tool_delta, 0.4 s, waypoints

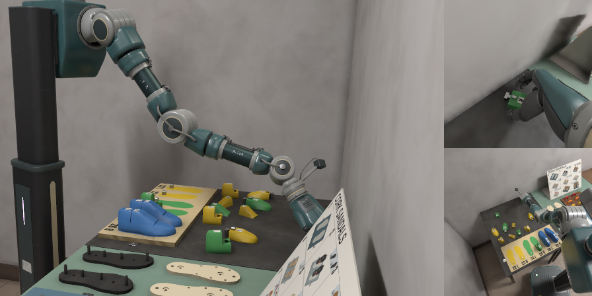R 298 475 1078, 42 90 12, 27 0 -96, 60, tips 15 9 125, 24 84 125, 6 85 125, -10 40 66, -21 39 59. Base. Camera 511, 1 21 98, 100 -4 0

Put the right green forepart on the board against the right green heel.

R491500517500500500501t500500500i500500500m500500500r500500500l500500500 B500500500
